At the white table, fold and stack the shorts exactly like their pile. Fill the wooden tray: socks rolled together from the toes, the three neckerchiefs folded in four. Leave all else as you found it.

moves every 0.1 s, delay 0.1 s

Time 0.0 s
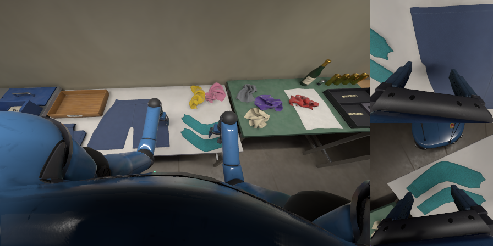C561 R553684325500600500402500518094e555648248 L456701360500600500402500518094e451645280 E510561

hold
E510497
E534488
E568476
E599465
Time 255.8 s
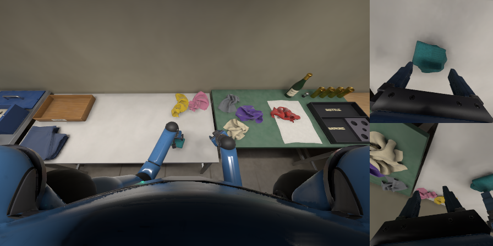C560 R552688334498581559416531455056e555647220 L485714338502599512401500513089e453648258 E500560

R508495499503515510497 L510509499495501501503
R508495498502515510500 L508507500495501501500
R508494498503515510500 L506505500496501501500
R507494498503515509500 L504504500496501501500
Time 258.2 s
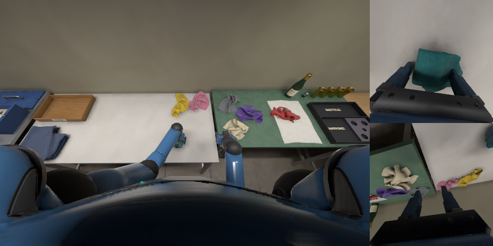C560 R559682333504575566400500505050e553645214 L488732339500600500402500520092e458645270 E500560

R500500501
L500503500500500499497
hold
hold
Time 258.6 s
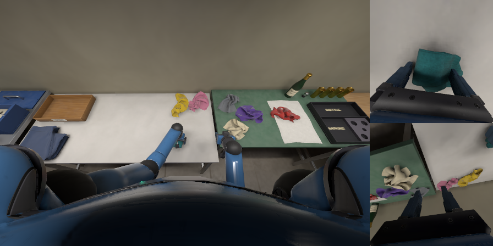C560 R559682333504575566400500505050e553645215 L488732339499600501402499520089e458645270 E500560

hold
L500503499499500499497
hold
L500503499500500499497
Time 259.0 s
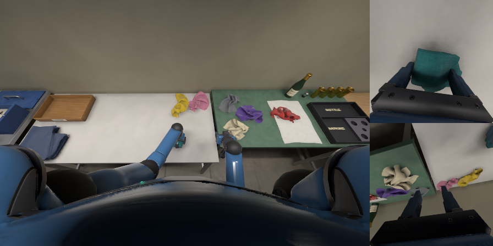C560 R559682333504575566400500505050e553645215 L488732339499600500402499519087e458645271 E500560

hold
L500503499499500499497
hold
L501503498499500499497
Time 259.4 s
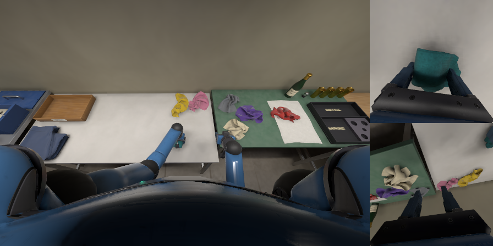C560 R559682333504575566400500505050e553645215 L488732339499600500402499519081e458645271 E500560

hold
L500503499500500498497
L500502499
L500501498499500499497
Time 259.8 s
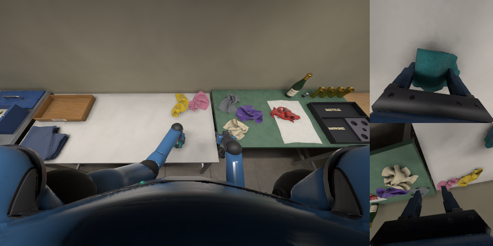C560 R559682333504575566400500505050e553645214 L488732339499600501402499519076e458645270 E500560

L500501499
L500500499499501499497
hold
L500499499500500499497
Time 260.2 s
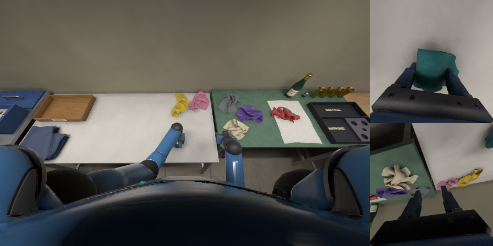C560 R559682333504575566400500505050e553645214 L488732338500600500402500520071e458645270 E500560

L501498499
L501498499500500500497
hold
L500498500500500500497
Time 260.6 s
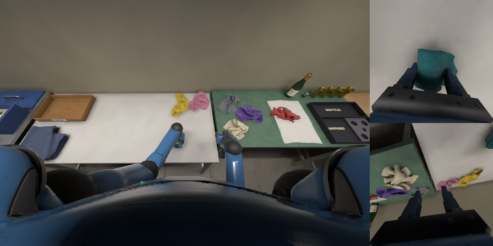C560 R559682333504575566400500505050e553645214 L488731338500600500402500520065e458645269 E500560

hold
L500498500500500500497
L500497500
L500497500500500500497
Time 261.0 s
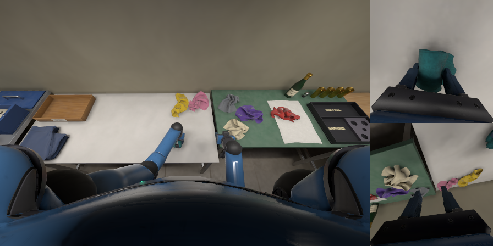C560 R559682333504575566400500505050e553645214 L488730338500600500402500520060e458645269 E500560

hold
L500500500500500500497
L500500500
L500500500500500500497
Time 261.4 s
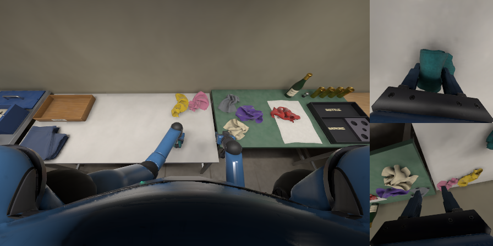C560 R559682333504575566400500505050e553645214 L488730338500600500402500520054e458645269 E500560

hold
L500500500500500499497
hold
L500500500500500500497
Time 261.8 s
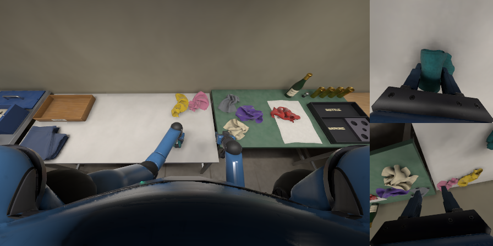C560 R559682333504575566400500505050e553645214 L488730338500600500402500520048e457645269 E500560

hold
L500499500500500500497
hold
L500500499500500500497
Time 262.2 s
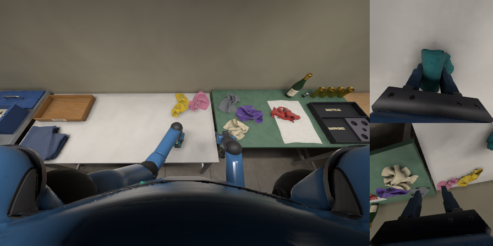C560 R559682333504575566400500505050e553645214 L488729338500600500402500520043e457645269 E500560

hold
L500500500500500500497
hold
L500500500500500500497
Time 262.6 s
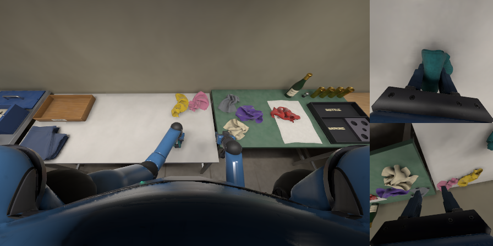C560 R559682333504575566400500505050e553645214 L488729338500600500402500520038e458645269 E500560

hold
L500500500500500500497
hold
L500500500500500500497
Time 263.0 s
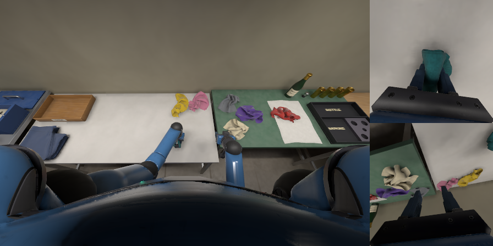C560 R559682333504575566400500505050e553645214 L488729338500600500402500520033e458645269 E500560

hold
L500500500500500500497
hold
L500500500500500500497
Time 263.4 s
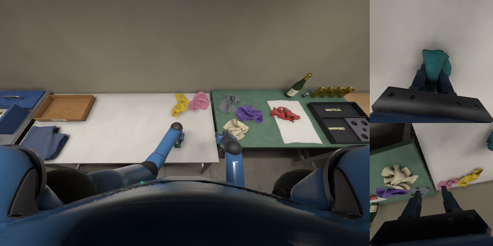C560 R559682333504575566400500505050e553645214 L488729338500600500402500520029e458645269 E500560

hold
L500500500500500500497
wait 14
L500496500501497500500
L499491500502494500500
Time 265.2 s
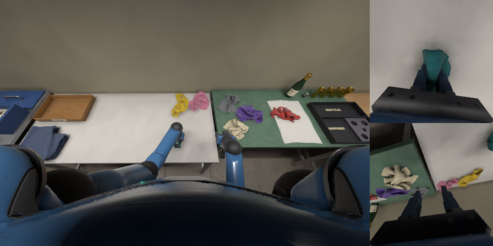C560 R559682333504575566400500505050e553645214 L488729338500600500402500519025e457645268 E500560

L498485500502494500500
L498481500502494500497
L498477501502493500500
L497475501502494500500
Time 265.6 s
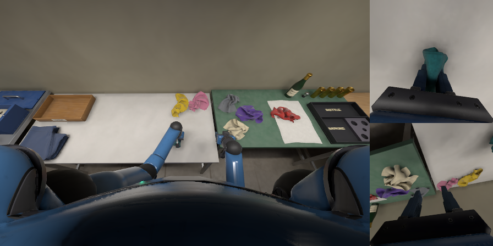C560 R559682333504575566400500505050e553645214 L487722339500600504400500510025e456647264 E500560

L496475501502494500500
L496477501503493499500
L495479502504489497500
L494480502504486494500
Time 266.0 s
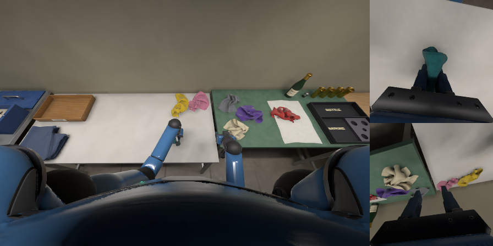C560 R559682333504575566400500505050e553645214 L485712339501600508400501499024e454648260 E500560

L491480503505484493500
L488480503506484494500
L486480504506484494500
L484479504506484493500
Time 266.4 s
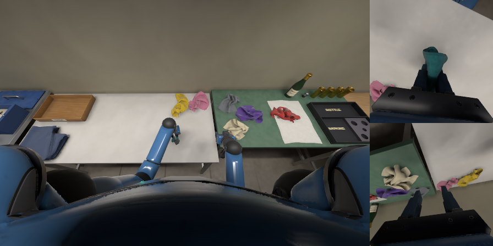C560 R559682333504575566400500505050e553645214 L481703340508598517404512476023e450649254 E500560

L482479505505484493500
L481479506505484493500
L480479506506484493500
L479479506506484494500
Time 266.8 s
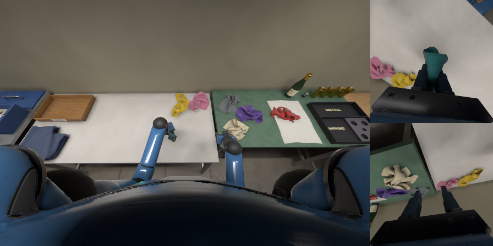C560 R559682333504575566400500505050e553645214 L473693343513595528414525455023e448649249 E500560

L478479506505484494500
L478480506506484493497
L478481505506484493500
L478481506506484494500
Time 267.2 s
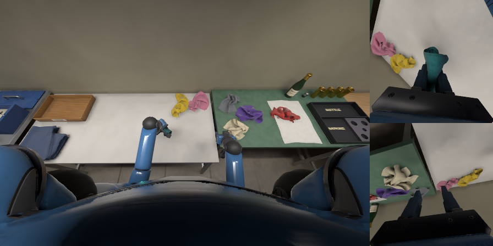C560 R559682333504575566400500505050e553645214 L463685345514591539430537439022e447650244 E500560

L478482506505484494500
L479483505505484493500
L481484506506484493500
L482486505506484494500
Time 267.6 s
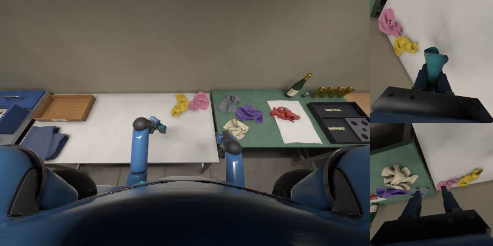C560 R559682333504575566400500505050e553645214 L454677348513586550451549428022e447650242 E500560

L484488504506484494500
L485489504506484493500
L488490504506484493500
L490492503506484494500
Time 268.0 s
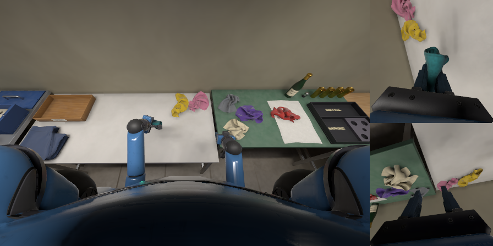C560 R559682333504575566400500505050e553645214 L447671350508580559475559423022e447649239 E500560

L493495501505484494500
L496497501505485493500
L498498501504490496500
hold
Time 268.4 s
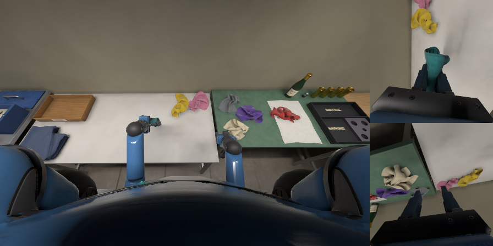C560 R559682333504575566400500505050e553645214 L444670351501575566499566425022e447649235 E500560

hold
hold
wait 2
B500502500
B500503500
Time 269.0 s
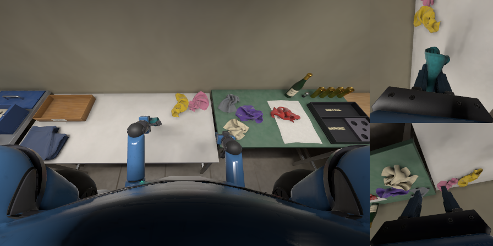C560 R559682333504575566400500505050e552645214 L444669351500574567499567426022e447649235 E500560

B500504500
B501505500
B501507500
B501508500
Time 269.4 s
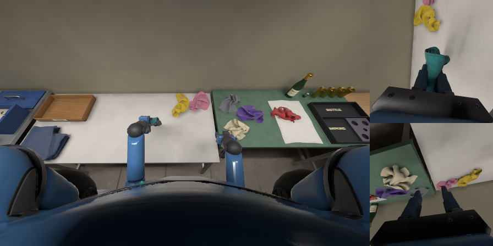C560 R559682333504575566400500505050e552645215 L444669351500574567499567426022e446649235 E500560

B500509500
B500509500
L500499499 B501509500
B501510500
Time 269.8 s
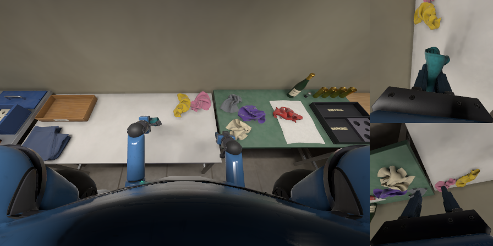C560 R559682333504575566400500505050e552645214 L444669351500574567499567426022e446649235 E500560

B501510500
B501510500
B501510500
B500510500
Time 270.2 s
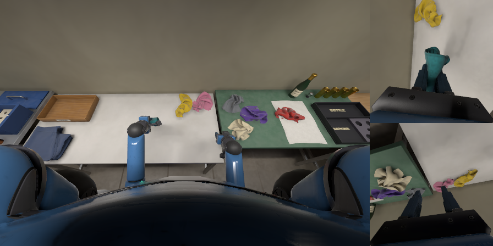C560 R559682333504575566400500505050e552645214 L444669350500574567499567426022e446649235 E500560

B500510500
B501509500
B501508500
B501507500
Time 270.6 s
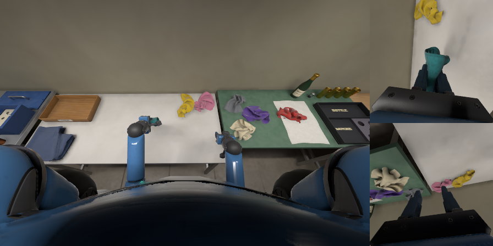C560 R559682333504575566400500505050e553645215 L445669351500574567499567426022e447649235 E500560

B500507500
B500505500
B500504500
hold
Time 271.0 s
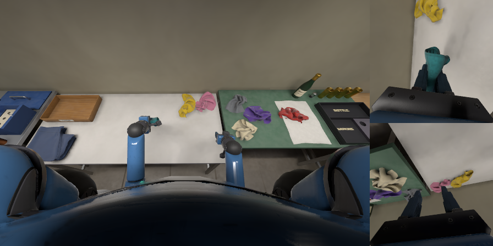C560 R559682333504575566400500505050e553645214 L445669350500574567499567426022e447649235 E500560

B500502500
hold
B501501500
B501502500
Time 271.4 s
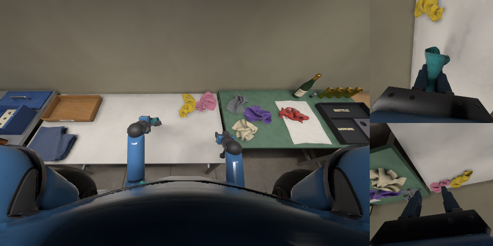C560 R559682333504575566400500505050e553645214 L444669350500574567499567426022e447649235 E500560

B500504500
B500506500
B500507500
B501507500
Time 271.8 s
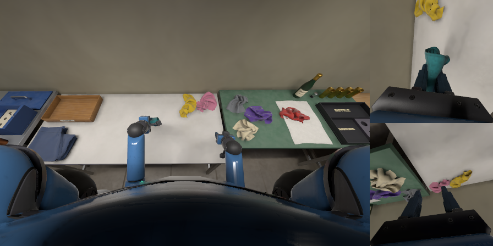C560 R559682333504575566400500505050e552645214 L444669350500574567499567426022e446649235 E500560

B501508500
B501509499
B500510499
B501510500
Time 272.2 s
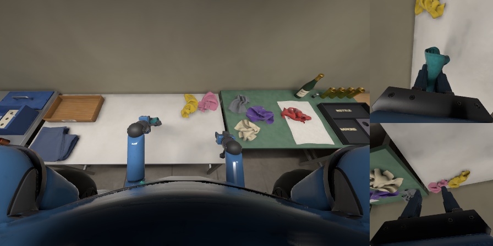C560 R559682333504575566400500505050e553645214 L444669350500574567499567426022e447649235 E500560

B501510500
B501510500
L500500500 B500511500
B501510500
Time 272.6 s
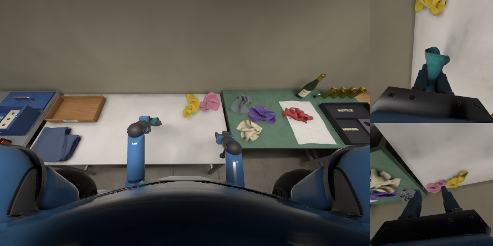C560 R559682333504575566400500505050e552645214 L444669350500574567499567426022e446649235 E500560

B501509500
B501509500
B500508500
B500507500
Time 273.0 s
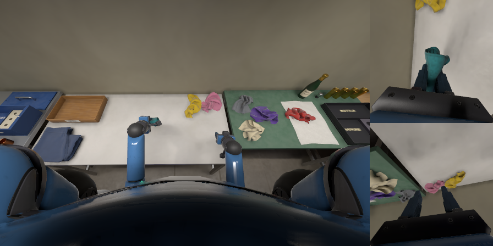C560 R559682333504575566400500505050e552645214 L444669350500574567499567426022e446649235 E500560

B500506500
B501505500
B501503500
B500502500
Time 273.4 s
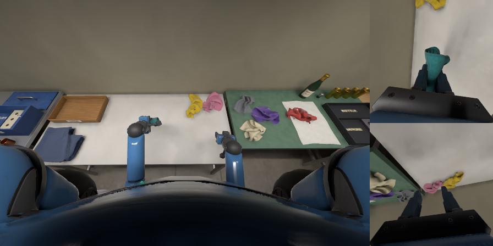C560 R559682333504575566400500505050e553645215 L444669351500574567499567426022e447649235 E500560

hold
B500501500
B500502500
B500503500
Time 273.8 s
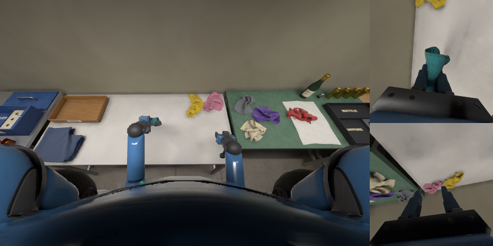C560 R559682333504575566400500505050e552645214 L444669350500574567499567426022e446649235 E500560

B501505500
B501506500
B500507500
B500508500
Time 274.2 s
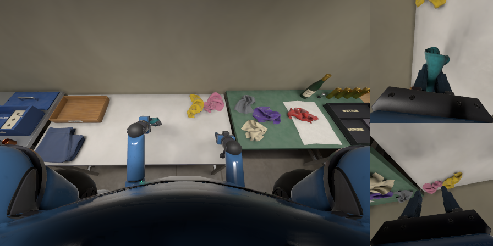C560 R559682333504575566400500505050e552645214 L444669350500574567499567426022e446649235 E500560

B501509500
B501509500
B501510500
B501510500
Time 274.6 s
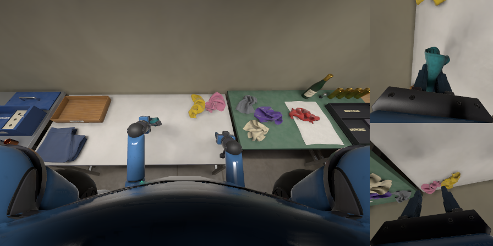C560 R559682333504575566400500505050e552645214 L444669350500574567499567426022e446649235 E500560

B501510500
B500510500
B500510500
B501510500
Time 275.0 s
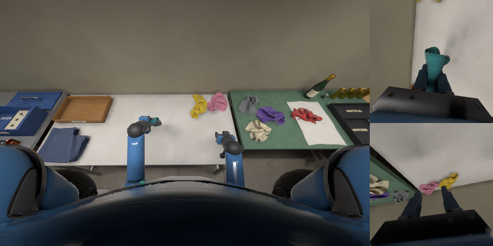C561 R559682333504575566400500505050e552645214 L444670350500574567499567426022e446649234 E500560

B501509500
B501508500
B500506500
B500505500
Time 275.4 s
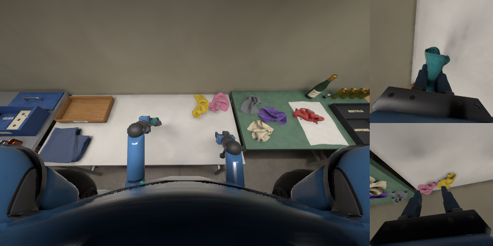C560 R559682333504575566400500505050e553645214 L444669350500574567499567426022e447649235 E500560

B500504500
B501503500
hold
B500502500
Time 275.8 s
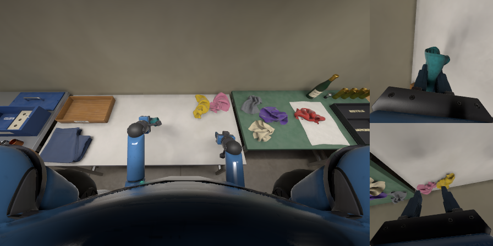C560 R559682333504575566400500505050e553645215 L444669351500574567499567426022e447649235 E500560

B500505500
B501509500
B501514500
B501519500
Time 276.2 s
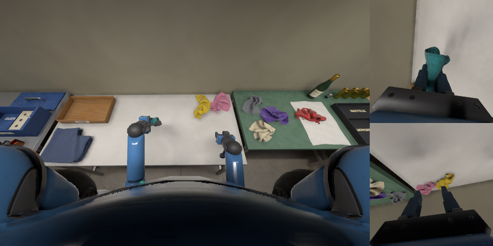C560 R559682333503575566400500505050e551645214 L444669350500574567499567426022e445649235 E500560

L497500500500500499500 B502523499
B502528499
B502532500
B503536500
